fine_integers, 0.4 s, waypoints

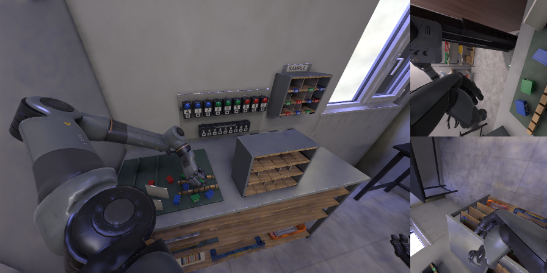R 676 -268 175, 86 49 11, 24 -19 -95, 40, tips 17 19 123, 26 75 125, 6 75 125, -15 75 121. L 396 345 173, 53 -40 -75, 70 71 12, 19, tips 17 -29 123, 25 -65 125, 6 -65 125, -13 -40 66. Base. Head 44 33. Camera 115 62 650, 61 58 -54, 69 -72 0
67585,-26816,17538,-14403,5794,-10861,3953,1693,1883,12328,2605,7463,12499,560,7509,12460,-1511,7521,12099,39556,34455,17257,9733,22188,-2085,1940,1680,-2911,12317,2516,-6514,12457,560,-6488,12450,-1311,-4021,6646,0,0,0,7633,5749

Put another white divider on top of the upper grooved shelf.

67553,-26835,17538,-14403,5796,-10866,3905,1729,1947,12393,2594,7453,12517,560,7469,12459,-1481,7490,12110,31623,46725,15051,12774,21978,-3365,1971,1686,-2940,12320,2482,-6549,12456,560,-6454,12448,-1330,-4019,6656,5,0,1,7626,5749
